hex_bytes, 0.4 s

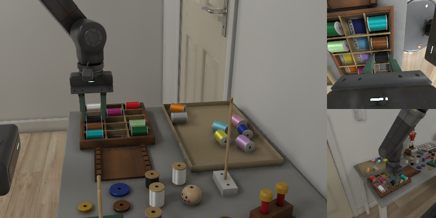R -189 427 996, 0 100 0, -98 0 -17, 42. Base. Camera 471, 0 38 93, 100 -1 0

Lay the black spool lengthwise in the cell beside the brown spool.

7FE7FA8058008008007A6800800800
